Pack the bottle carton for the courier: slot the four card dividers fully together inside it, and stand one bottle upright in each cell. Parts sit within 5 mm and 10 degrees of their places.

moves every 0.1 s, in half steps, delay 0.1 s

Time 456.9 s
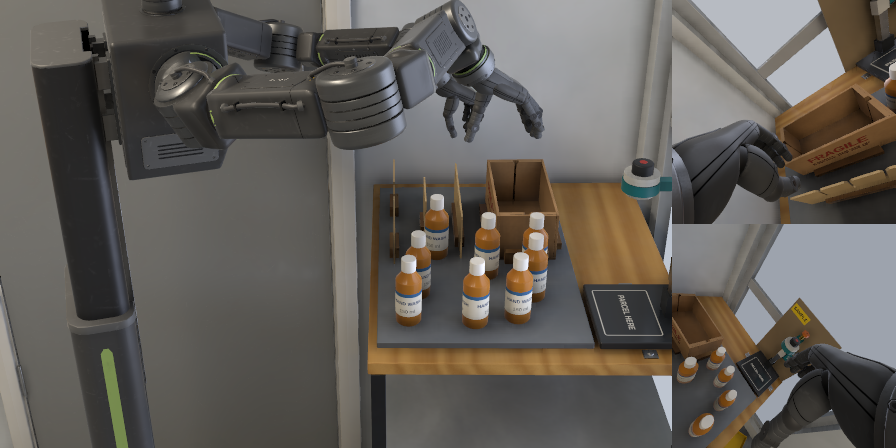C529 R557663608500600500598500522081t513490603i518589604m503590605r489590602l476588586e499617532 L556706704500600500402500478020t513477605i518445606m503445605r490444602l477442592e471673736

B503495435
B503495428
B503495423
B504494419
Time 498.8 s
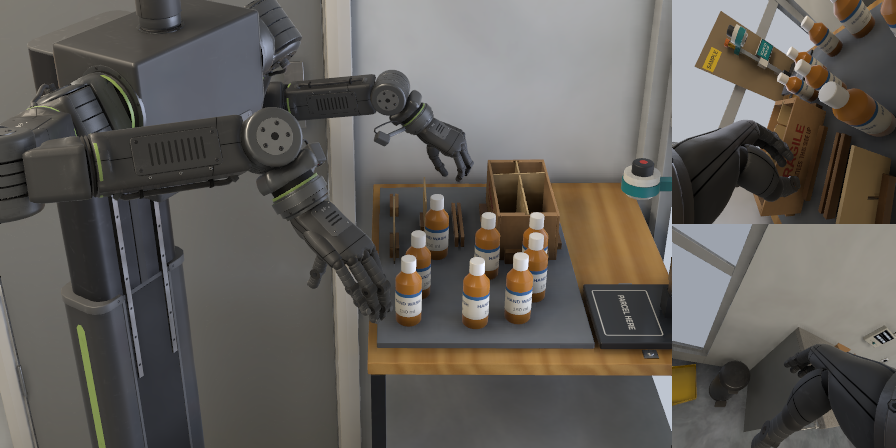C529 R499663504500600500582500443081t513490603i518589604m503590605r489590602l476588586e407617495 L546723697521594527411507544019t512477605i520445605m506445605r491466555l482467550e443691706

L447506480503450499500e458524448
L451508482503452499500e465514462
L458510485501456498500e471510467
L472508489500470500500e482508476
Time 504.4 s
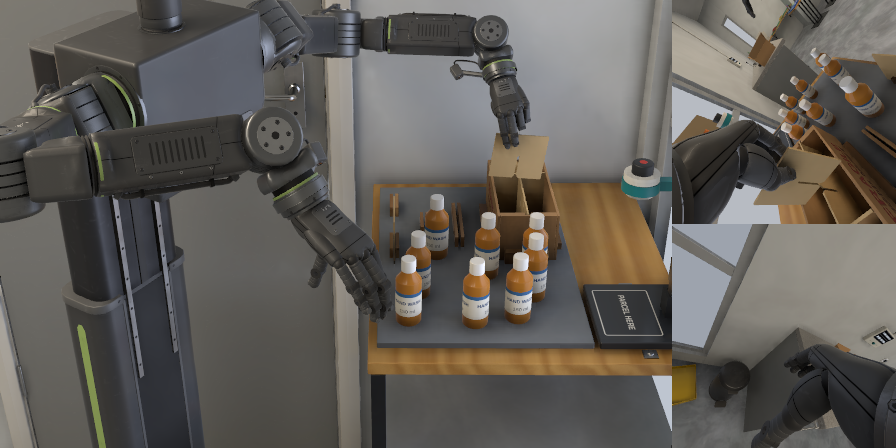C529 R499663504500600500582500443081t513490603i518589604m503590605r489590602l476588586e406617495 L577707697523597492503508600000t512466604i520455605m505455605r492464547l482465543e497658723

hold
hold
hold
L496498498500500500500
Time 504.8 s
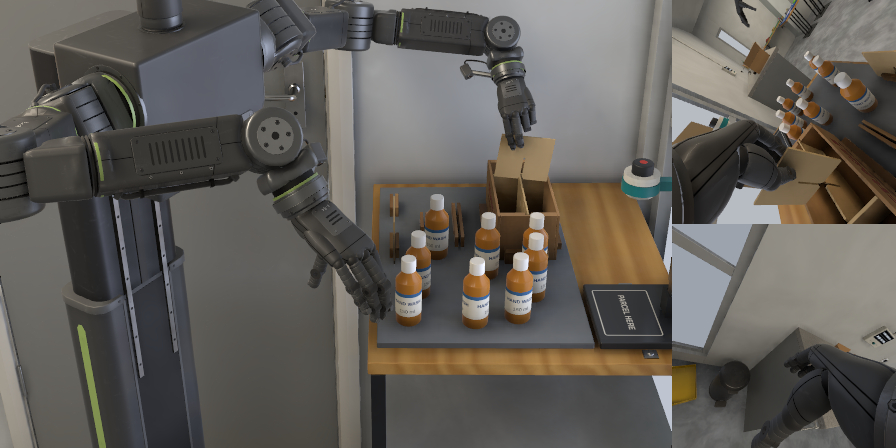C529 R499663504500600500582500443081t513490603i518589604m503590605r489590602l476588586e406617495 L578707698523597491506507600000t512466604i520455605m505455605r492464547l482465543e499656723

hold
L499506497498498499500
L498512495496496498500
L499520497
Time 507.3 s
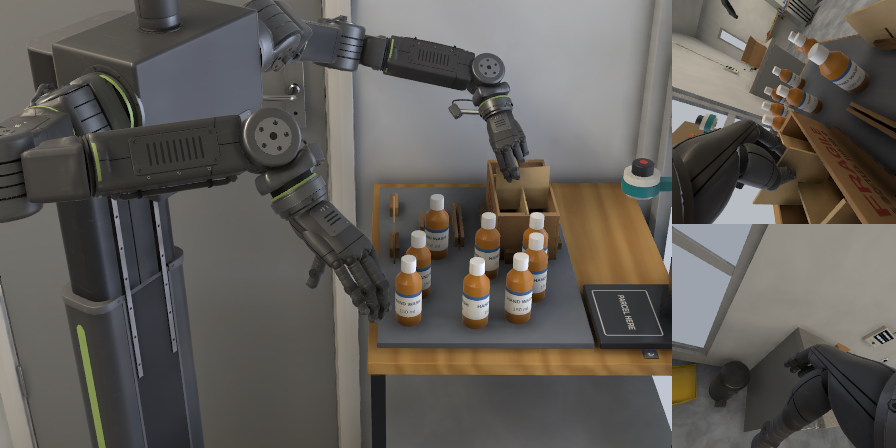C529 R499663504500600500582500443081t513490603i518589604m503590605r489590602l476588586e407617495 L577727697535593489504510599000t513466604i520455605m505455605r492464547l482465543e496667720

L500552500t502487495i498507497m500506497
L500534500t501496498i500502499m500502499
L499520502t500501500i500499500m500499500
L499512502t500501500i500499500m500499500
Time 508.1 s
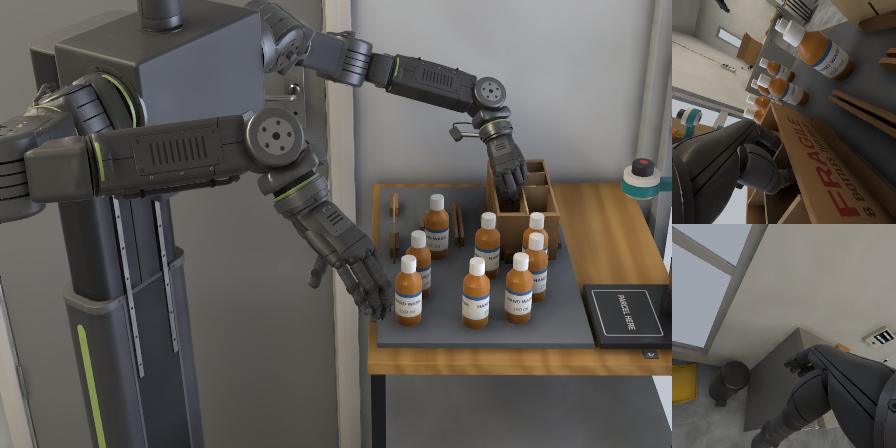C529 R499663504500600500582500443081t513490603i518589604m503590605r489590602l476588586e406617495 L577736697535593489504510599003t512468604i520453605m505453605r492464547l482465543e497671718

Lt500507500r500501503l500502504
Lr500501506l500501503
Lr500501504l500500502
L496498498r500501504l501500501
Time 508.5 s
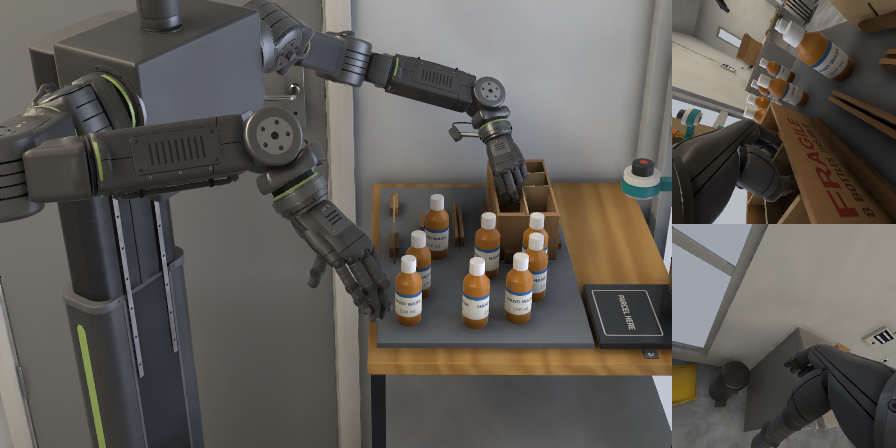C529 R499663504500600500582500443081t513490603i518589604m503590605r489590602l476588586e406617495 L577736697535593489504510599019t512476604i520445605m505445605r492466553l482467547e497671718

L496496498r500500502l500500501
Ll500500501
Ll500500501
Ll500500501
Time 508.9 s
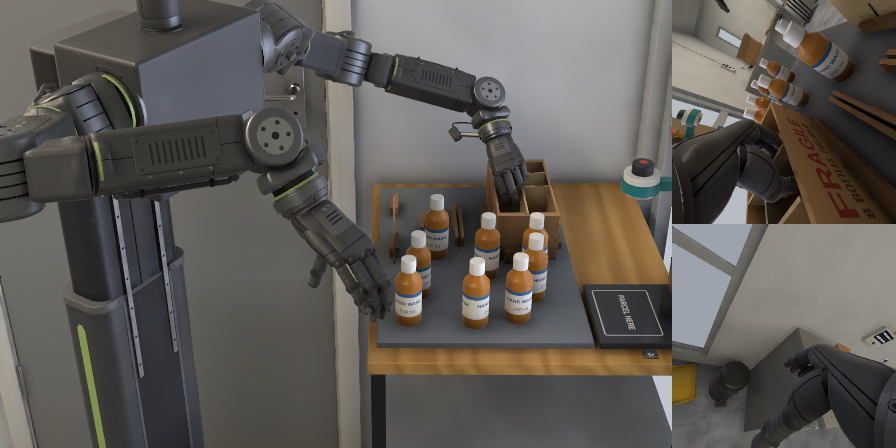C529 R499663504500600500582500443081t513490603i518589604m503590605r489590602l476588586e406617495 L577736697535593489504510599019t512477604i520445605m505445605r492466555l482467548e497671718

Ll500500501
Ll500500501
R496496500 L498494499l501500502
R496484500e502484501 L498482499e502480501
R496466500e502466501 L498466499e502462501
R498446499e502450501 L497446501e501446503
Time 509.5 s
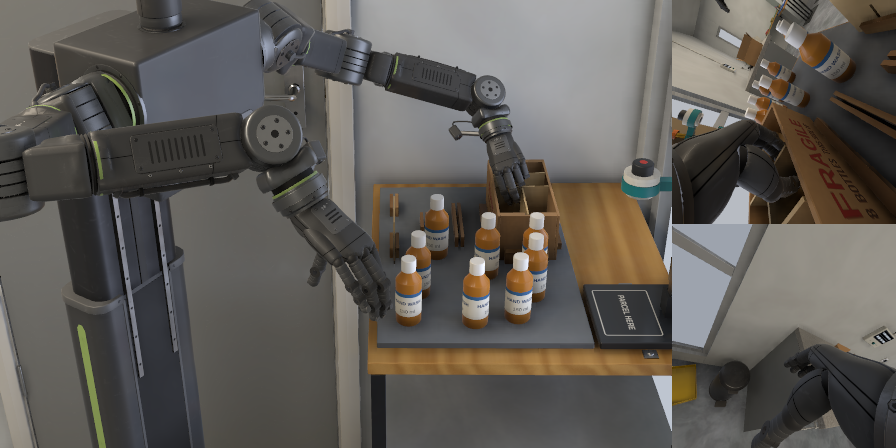C529 R499661504500600500582500443081t513490603i518589604m503590605r489590602l476588586e406617495 L577735697535593489504510599019t512477604i520445605m505445605r492466556l482467550e497671718

R498436499e502444501 L496436500e498442504
R498434499e502444501 L496432498e498442504
R496440500e502446501 L496440498e499444502
R496446500e500448500 L498444499e500446500
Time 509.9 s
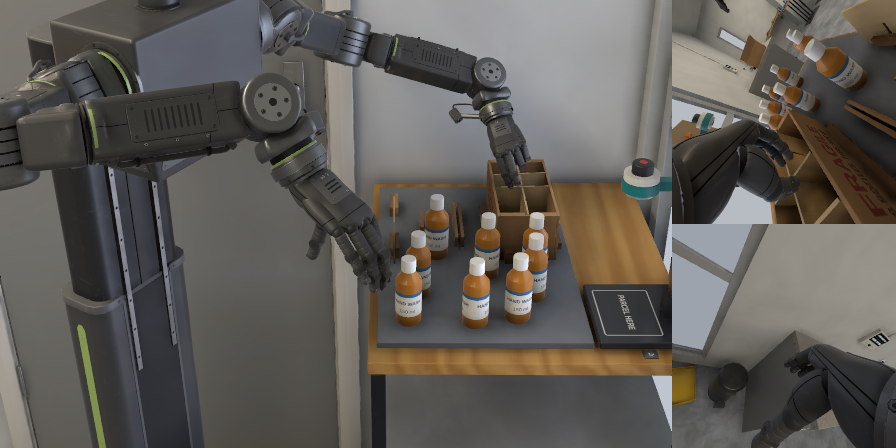C529 R499650504500600500582500443081t513490603i518589604m503590605r489590602l476588586e406606495 L577724697535593489504510599019t512477604i520445605m505445605r492466556l483467550e496659719

R496450500e500448500 L498448499e501448498
R498448499e503448499 L497446501e501448498
R498452499e503448499 L497450501e502450496
R498464499e503458499 L497464501e503460493
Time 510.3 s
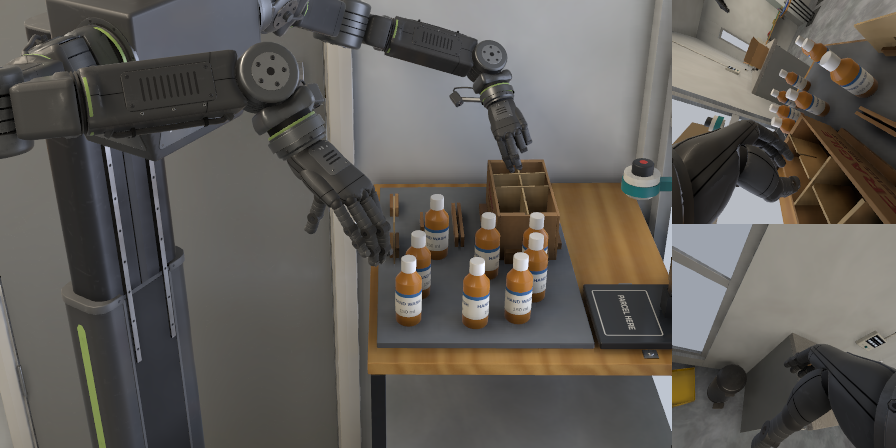C529 R499642504500600500582500443081t513490603i518589604m503590605r489590602l476588586e406597495 L577715697535593489504510599019t512477604i520445605m505445605r492466556l483467550e496651719

R496482500
hold
hold
hold
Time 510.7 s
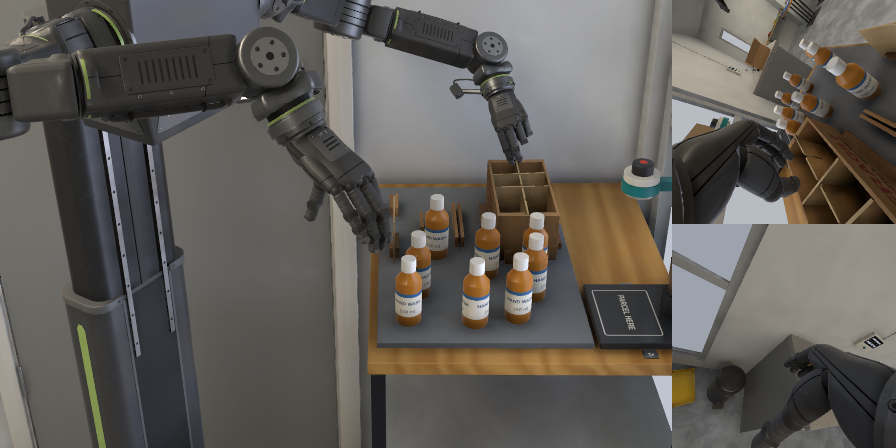C529 R499640504500600500582500443081t513490603i518589604m503590605r489590602l476588586e406594495 L577713697535593489504510599019t512477604i520445605m505445605r492466556l483467550e497648718

hold
L483498483500488500500
L468498465502474501500
L450498450502462501500
L443496443501454498500
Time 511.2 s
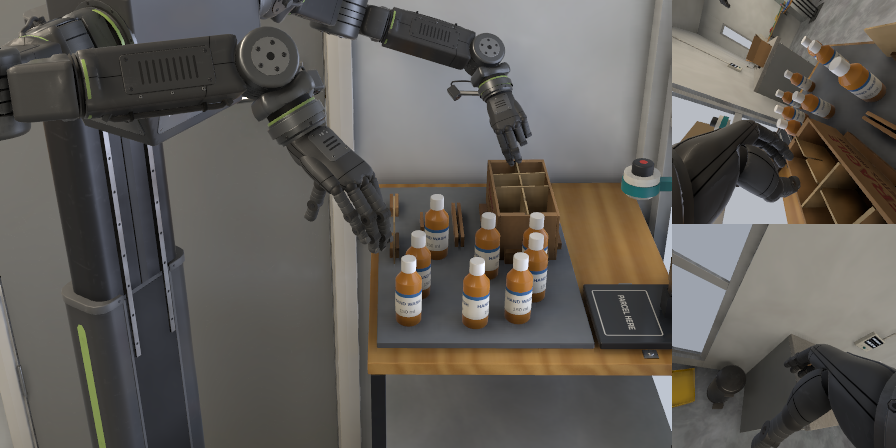C529 R499640504500600500582500443081t513490603i518589604m503590605r489590602l476588586e406594495 L575714694535593493496509600019t512477604i520445605m505445605r492466556l483467550e490647721

L437496440500450500500
L436496439500448500500e437468531
L434498443498448499500e444470525
L431496444496450498500e430504509
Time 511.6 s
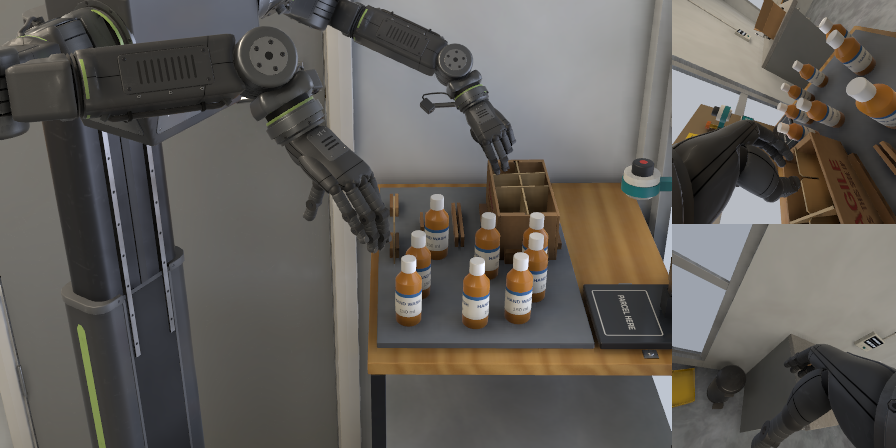C529 R499640504500600500582500443081t513490603i518589604m503590605r489590602l476588586e406594495 L565714685535594505468507595019t512477604i520445605m505445605r492466556l483467550e479642726

L430496448496450498500e399558484
L427494453498450499500e374602453
L425496463500448500500e364618428
L423496471500446500500e366610409
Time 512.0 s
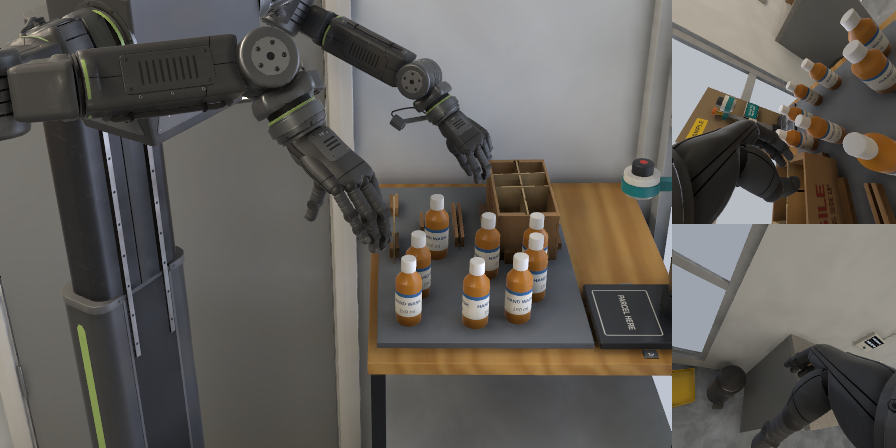C529 R499640504500600500582500443081t513490603i518589604m503590605r489590602l476588586e406594495 L555714678533594512447508584019t512477604i520445605m505445605r492466556l483467550e467649725

L422500477500446500500
L422502484500446500500
L419504489502448501500e389550402
L418508495502448501500e400526416
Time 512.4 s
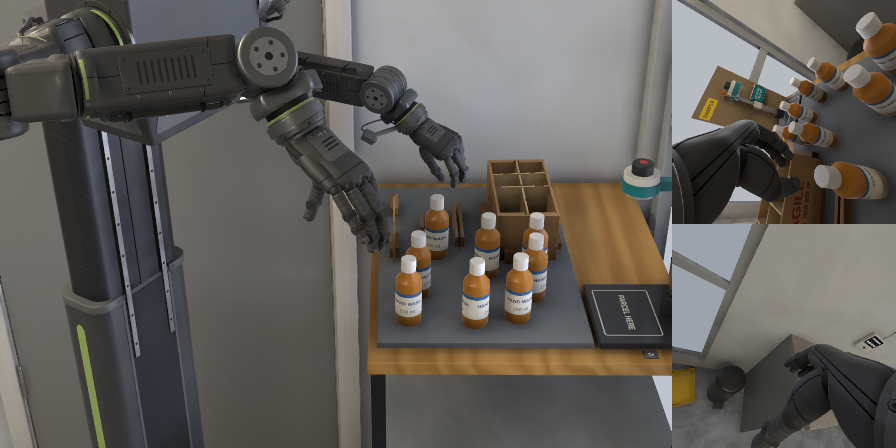C529 R499640504500600500582500443081t513490603i518589604m503590605r489590602l476588586e407594495 L542713674528594521424509565019t512477604i520445605m505445605r492466556l483467550e445666709

L419514500502448501500e410508428
L421520503500448500500e417500431
L427532506500448500500e428498431
R499498502 L433542506502450501500e441500433
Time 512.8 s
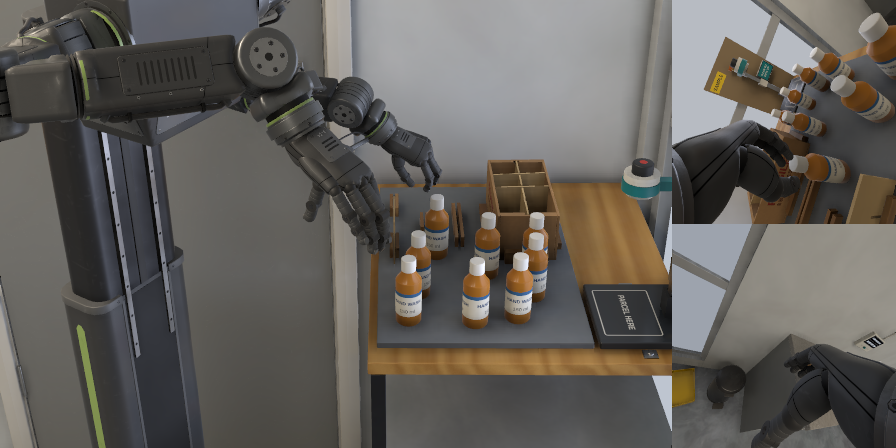C529 R499640504500600500582500443081t513490603i518589604m503590605r489590602l476588586e407594495 L527716673520594529407508536019t512477604i520445605m505445605r492466556l483467550e426669693

L451548506502454501500e461508438
L468550503502460501500e480514447
L486536502500474500500
hold
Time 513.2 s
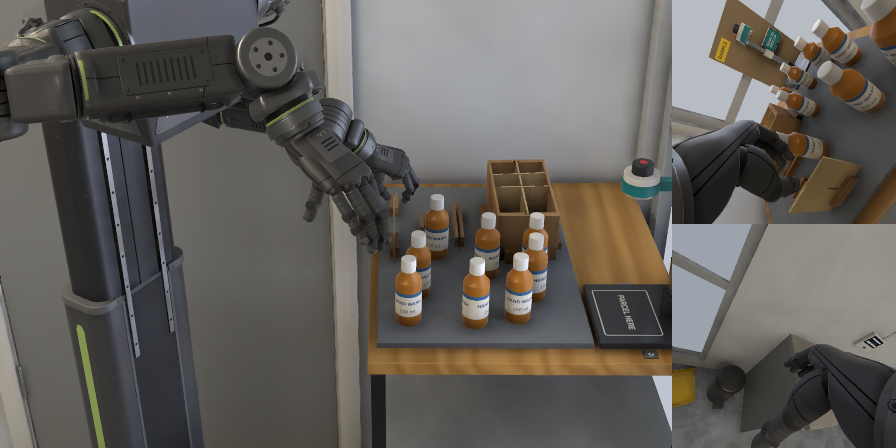C529 R499640504500600500582500443081t513490603i518589604m503590605r489590602l476588586e407594495 L519723674511593534401508511019t512477604i520445605m505445605r492466556l483467550e421670684

hold
L498502504
hold
hold
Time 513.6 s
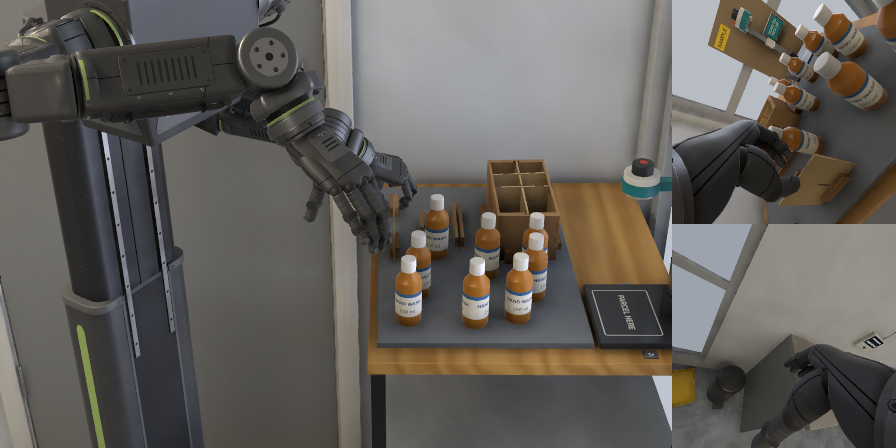C529 R499640504500600500582500443081t513490603i518589604m503590605r489590602l476588586e407594495 L519725674510594534401508508019t512477604i520445605m505445605r492466556l483467550e421671684

hold
hold
hold
L500502504
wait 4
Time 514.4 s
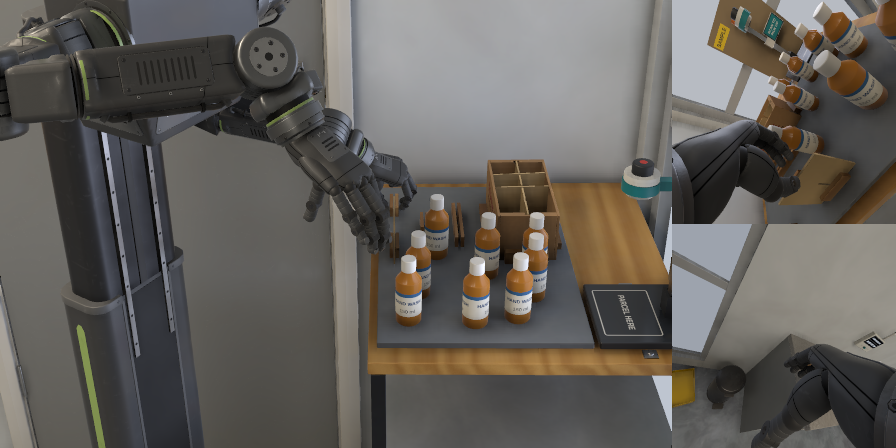C529 R499640504500600500582500443081t513490603i518589604m503590605r489590602l476588586e407594495 L519725674510594534401508508019t512477604i520445605m505445605r492466556l483467550e421671684

L500510500499498502500
L500522500e512504508
L500538500e518506517
L502548501t500498500i500502500m500502500e521504525
L501544503t500495500i500504500m500505500e520504523
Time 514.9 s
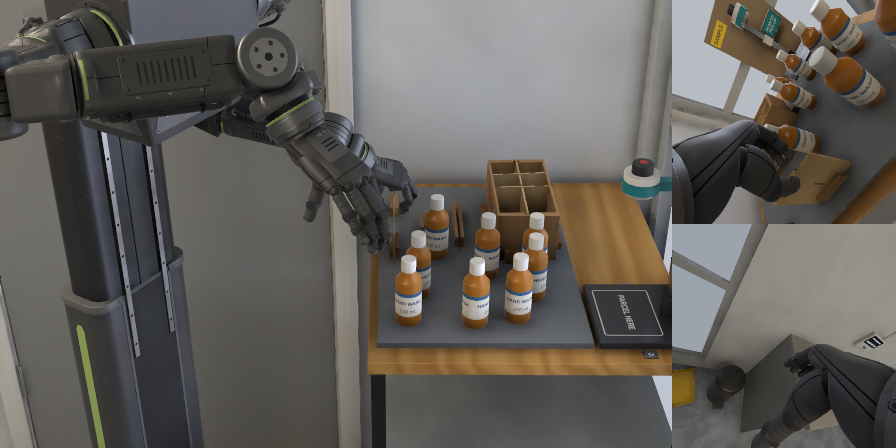C529 R499640504500600500582500443081t513490603i518589604m503590605r489590602l476588586e407594495 L519729674509594534400507507019t512477604i520445605m505445605r492466556l483467550e424671686

L499532502i500504500e518500519
Lt500496500i500505500m500505500
Lt500496500i500505500m500505500
L499502502t500496500i500505500m500505500
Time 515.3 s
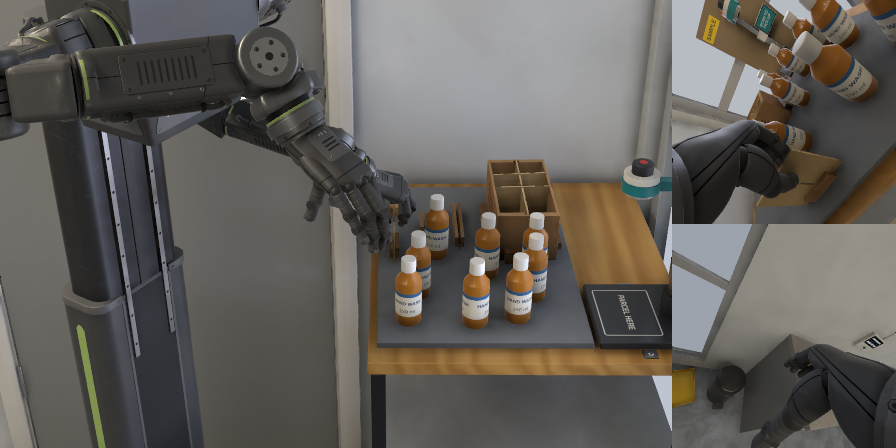C529 R499640504500600500582500443081t513490603i518589604m503590605r489590602l476588586e407594495 L519734674509594534400507507009t512472604i520450605m505450605r492466556l483467550e426671688

L499500502t500496500i500505500m500505500
Lt500496500i500505500m500505500
Lt500496500i500505500m500504500
L499490502t501495498i499502499m500502499l500500499e503496512
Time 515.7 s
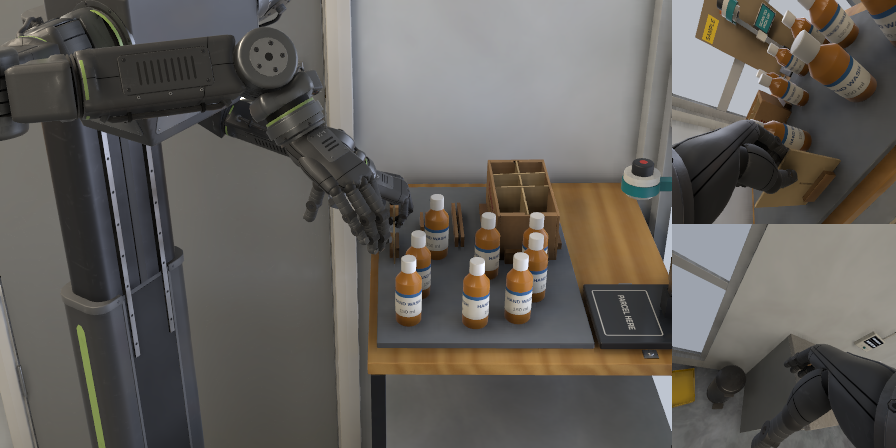C529 R499640504500600500582500443081t513490603i518589604m503590605r489590602l476588586e407594495 L519735674509594534401507507001t513469605i520455606m505455606r492466556l483467550e426671688

L499472502t501489496i498504498m500503497r500500498l500500498e504490524
L499448502500504500500t502484493i498506496m499506495
L498428504499510502500i499504497r500500497l500500498
L503418508499520502500t502483494i499507496m499508497l501500498
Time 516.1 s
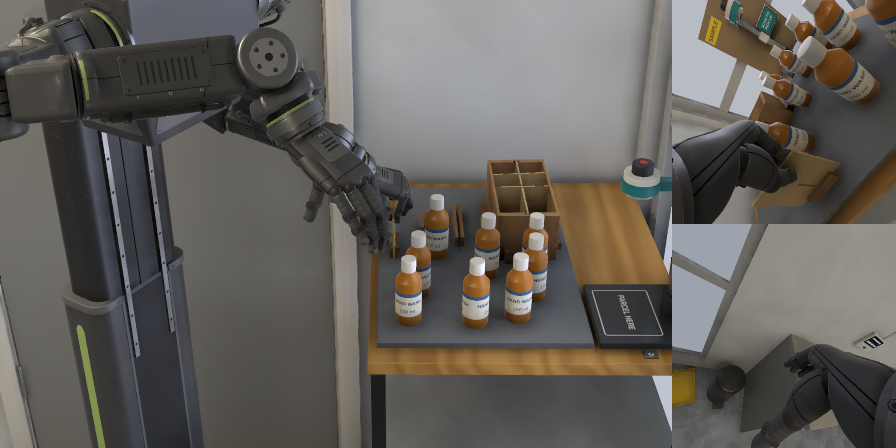C529 R499640504500600500582500443081t513490603i518589604m503590605r489590602l476588586e407594495 L519731674509594534401507508000t512468604i519456606m505456605r492466554l482467549e426670691

L509416513497532501500t502485495i498509497r500500498
L518424519497542501500r500500498l500500498
L529432527497548503500
L538442533498550504500r500500498l500500498e564408609
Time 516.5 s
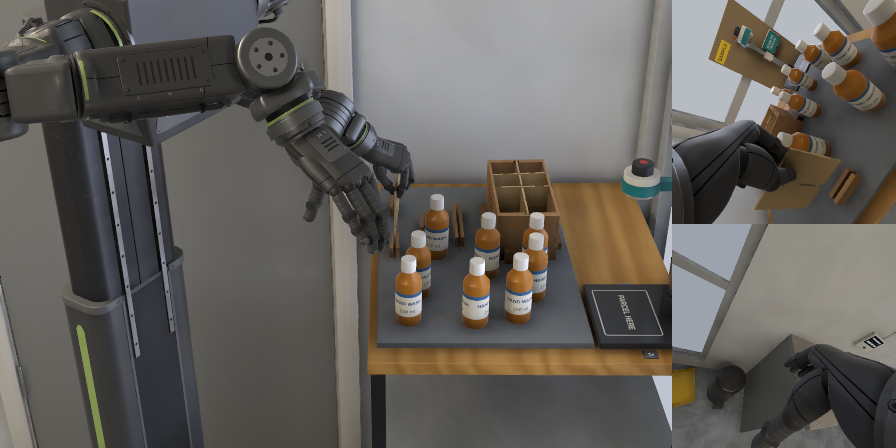C529 R499640504500600500582500443081t513490603i518589604m503590605r489590602l476588586e407594495 L521716676514594531404506526000t513467605i520456606m504456605r492466551l483467546e431658709

L547450537497550503500e564414589
L554460540497550503500t501484494r500500498l500499498e553436562
L558466540497550503500e547458542
L563472540497550503500e552474531
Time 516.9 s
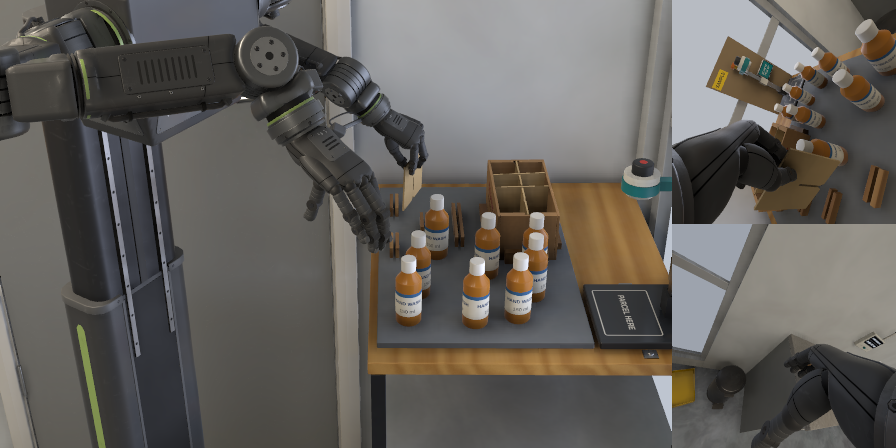C529 R499640504500600500582500443081t513490603i518589604m503590605r489590602l476588586e407594495 L529709682520595524415504552000t512467605i519456606m504456605r492466549l482466544e441646722

L566476537497550503500r499499499l500499499e562478529
L571482533497548501500e574476530
L575486528496548500500e587478527
L578492523497548501500e589492517
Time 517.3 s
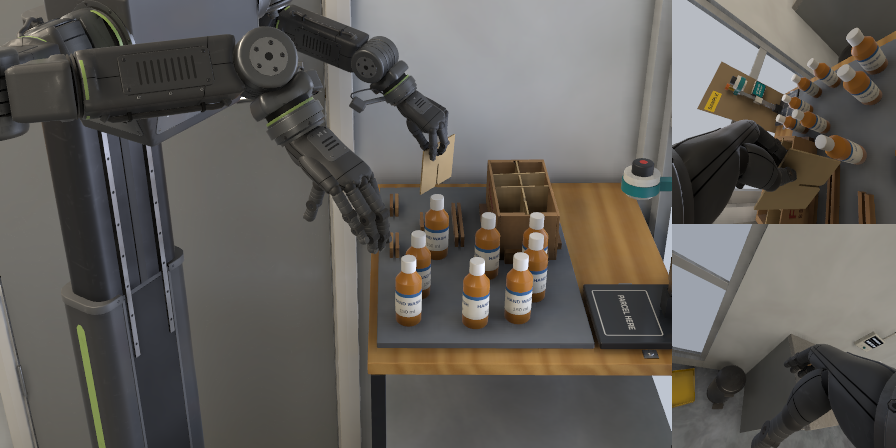C529 R499640504500600500582500443081t513490603i518589604m503590605r489590602l476588586e407594495 L540705687524596517432504573000t512467605i519456606m504456605r491465548l482465543e452642727

L578494516497550501500r500499499e587518503
L578494507497550501500e586544487
L578496499495550502500e590554478
L577496491495550502500e601540476
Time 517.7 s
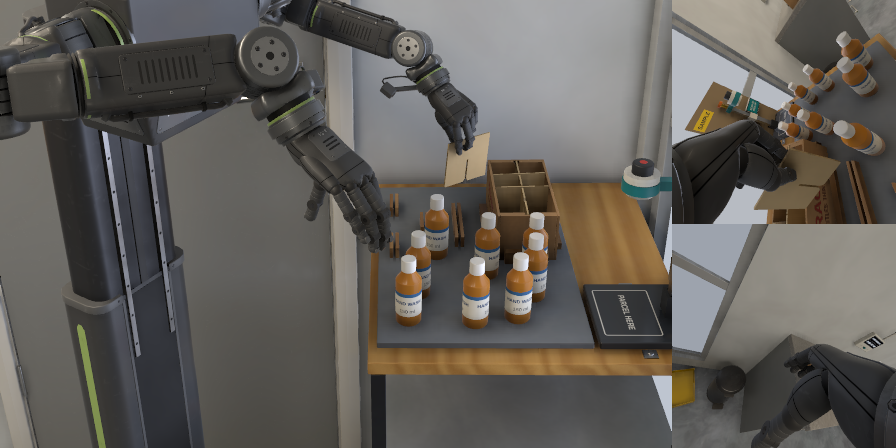C529 R499640504500600500582500443081t513490603i518589604m503590605r489590602l476588586e407594495 L552705690526596510452504587000t512467605i519456606m504456605r491465547l482465543e463644727

L577498487497550503500
L576500484497550501500
L575502482497550501500
L570506482497548501500
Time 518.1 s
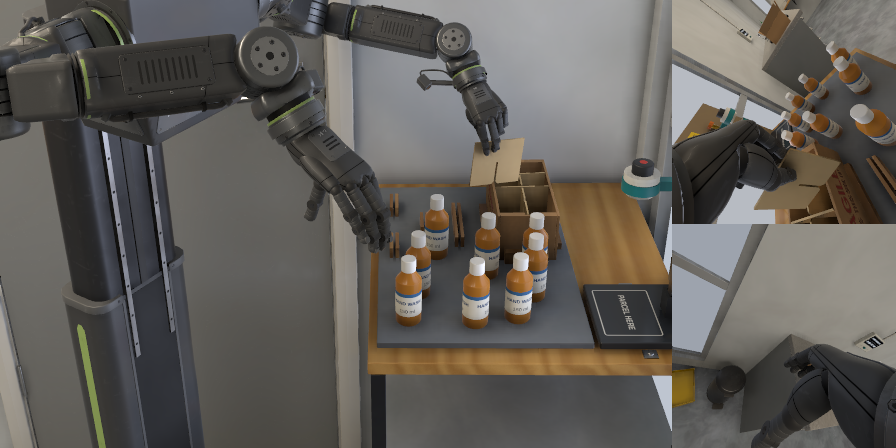C529 R499640504500600500582500443081t513490603i518589604m503590605r489590602l476588586e407594495 L567705687525597498481506598000t512467605i519456606m504456605r491465547l482465543e485649722

L560510484499544502500e611482465
L544508490499532502500e585484469
L524504496500518500500e550486481
Le519496491
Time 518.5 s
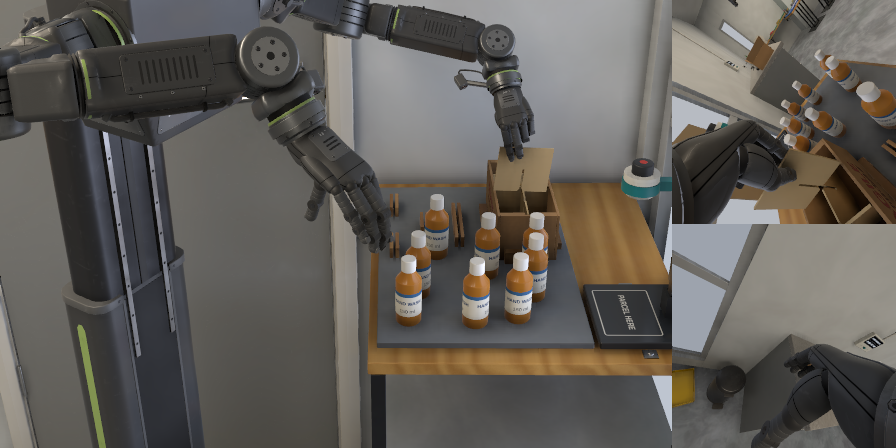C529 R499640504500600500582500443081t513490603i518589604m503590605r489590602l476588586e406594495 L577707684523597491505508600000t512467605i519456606m504456605r491465547l482465543e500647717

L498498499
hold
hold
hold
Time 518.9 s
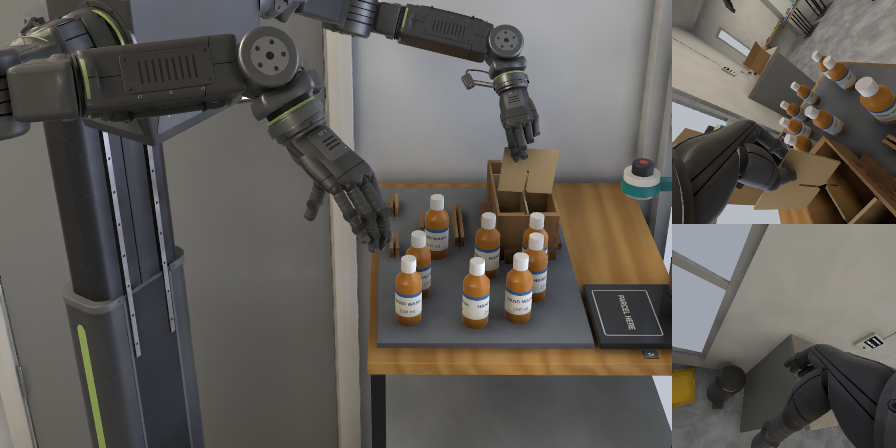C529 R499640504500600500582500443081t513490603i518589604m503590605r489590602l476588586e406594495 L577707684523597491506508600000t512467605i519456606m504456605r491465547l482465543e500647717

hold
L496498498
L495496497
hold
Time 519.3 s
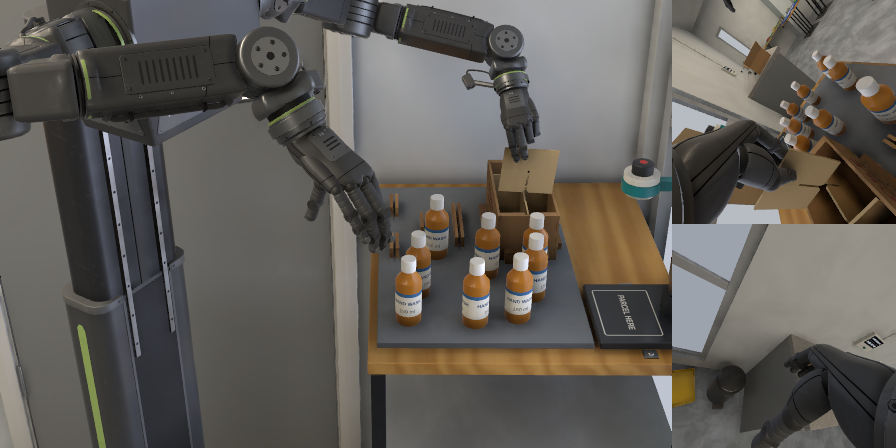C529 R499640504500600500582500443081t513490603i518589604m503590605r489590602l476588586e406594495 L577707684523597491506508600000t512467605i519456606m504456605r491465547l482465543e500647717

hold
hold
hold
L499502497498506504500
L500502496496510505500
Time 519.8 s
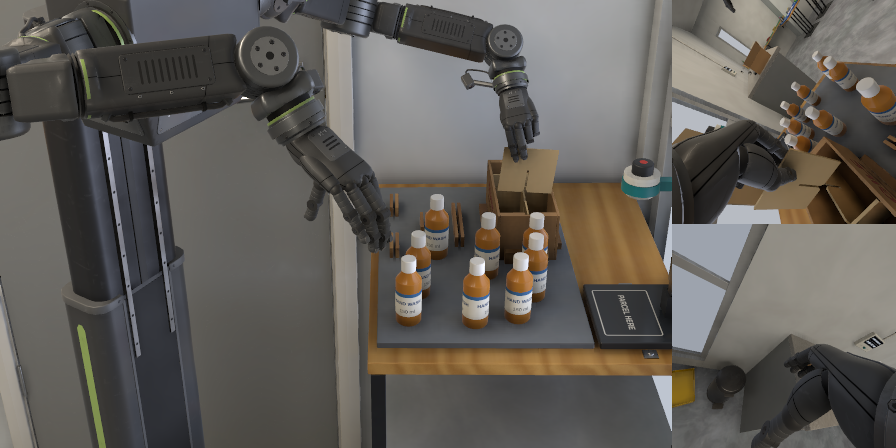C529 R499640504500600500582500443081t513490603i518589604m503590605r489590602l476588586e406594495 L577707684523597491506508600000t512467605i519456606m504456605r491465547l482465543e500647717

L500504496t500485494i498509496r500499499
L499508497
L499514497499502502500
L498516499
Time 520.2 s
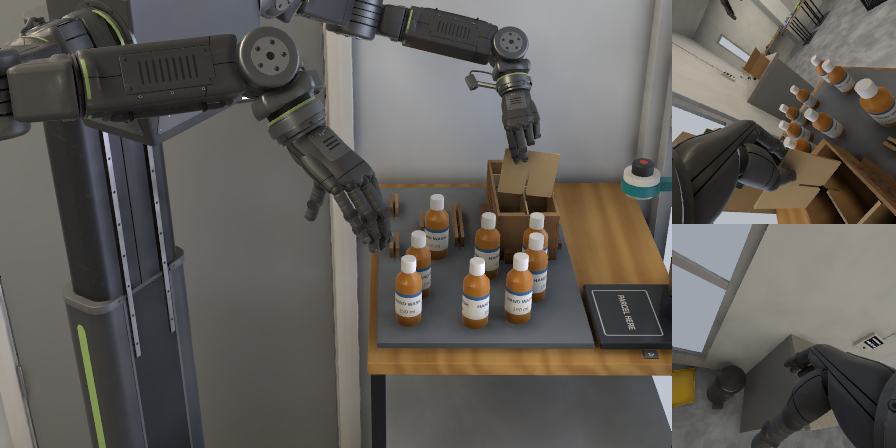C529 R499640504500600500582500443081t513490603i518589604m503590605r489590602l476588586e406594495 L577708683520597488510510599000t512467605i519456606m504456606r492464547l482465543e503648715

L504512500
L509508500
L504512500501500494500
L496518500499500488500
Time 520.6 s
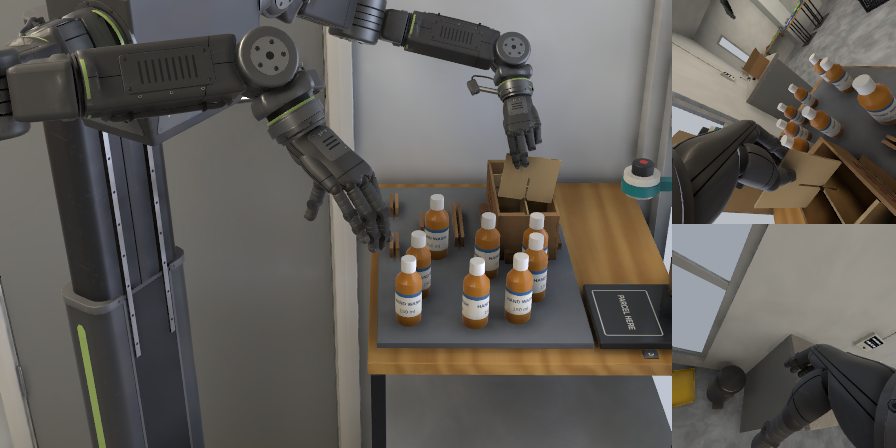C529 R499640504500600500582500443081t513490603i518589604m503590605r489590602l476588586e406594495 L578711683520597488511510599000t512467605i519456606m504456606r492464547l482465543e504649713

L483524499499500484500
L478520501499500482500
L482514501500500487500
L488508501500500491500
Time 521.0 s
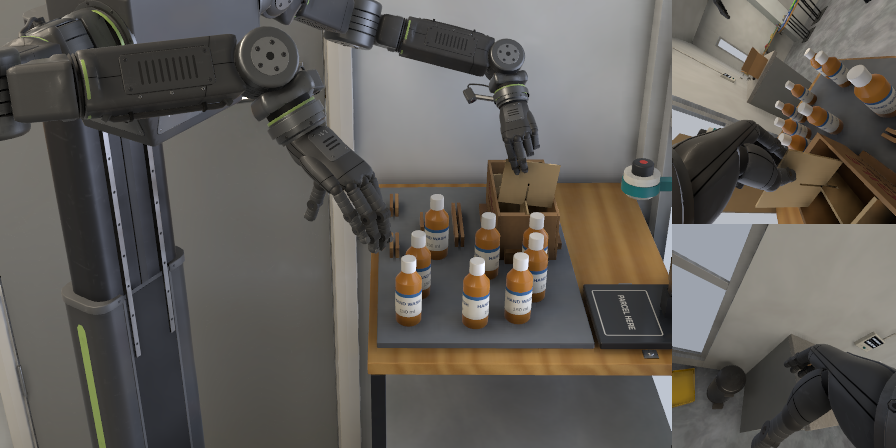C529 R499640504500600500582500443081t513490603i518589604m503590605r489590602l476588586e406594495 L577713683527596488511510599000t511467605i519456605m504456606r492464547l482465543e501651714

hold
hold
hold
hold
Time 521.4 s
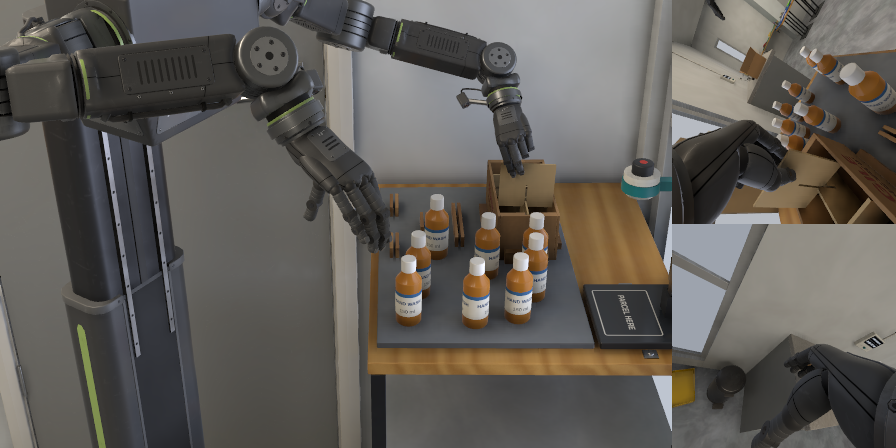C529 R499640504500600500582500443081t513490603i518589604m503590605r489590602l476588586e407594495 L576714683530595488512509599000t511467605i519456605m504456606r492464547l482465543e498652715

L500518500499494497500t501482493m500509495
L499538502497488497500i498509496
L497562501497488497500
L497578501t502482492
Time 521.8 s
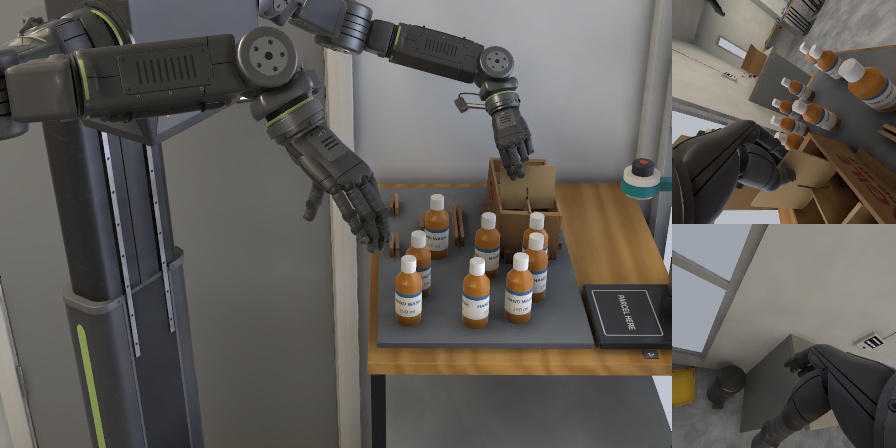C529 R499640504500600500582500443081t513490603i518589604m503590605r489590602l476588586e407594495 L576717683532594488508510599000t511467604i519456605m504456605r492464547l482465543e498654714

L502586501
L504586500
L503574499500500500500
L502556501t501487495i499508497m501508496
